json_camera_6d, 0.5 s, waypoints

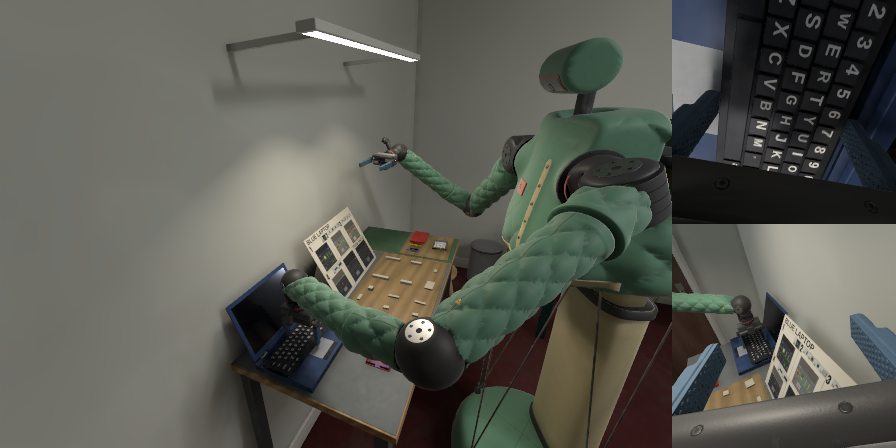R 160 -261 1379, -72 43 -55, -68 -26 68, 110. L -112 374 1017, 7 92 38, -89 -12 45, 107. Base. Camera 771, -6 -92 -38
{"right": {"position": [0.160, -0.261, 1.379], "rotation": [-0.147, -0.864, -0.481, -0.682, -0.264, 0.682], "gripper": 0.110}, "left": {"position": [-0.112, 0.374, 1.017], "rotation": [-0.457, 0.365, -0.811, -0.887, -0.118, 0.446], "gripper": 0.107}, "base": [0.000, 0.000, 0.000]}

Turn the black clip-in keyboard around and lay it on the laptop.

{"right": {"position": [0.160, -0.261, 1.380], "rotation": [-0.146, -0.864, -0.481, -0.682, -0.265, 0.682], "gripper": 0.110}, "left": {"position": [-0.123, 0.378, 1.024], "rotation": [-0.456, 0.367, -0.810, -0.888, -0.125, 0.443], "gripper": 0.098}, "base": [0.000, 0.000, 0.000]}
